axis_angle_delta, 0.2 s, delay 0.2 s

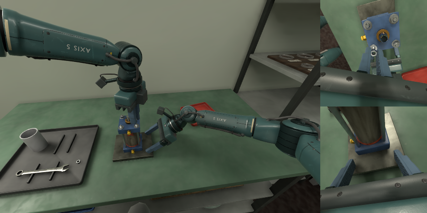R 494 -12 29, 0 79 -62, 100 -1 0, 85. L 470 29 185, -1 1 -100, 90 -43 -1, 13. Base. Camera 113 -11 501, 79 -10 -61, -13 -99 0

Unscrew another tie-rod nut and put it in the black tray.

right position: -0.2 -0.2 -1.4; rotation: -0.90 0.42 0.08 1.7
left position: 0.5 6.2 2.4; rotation: 0.00 0.01 -1.00 20.4; gripper: 1.0
base: 0.0 0.0 0.0
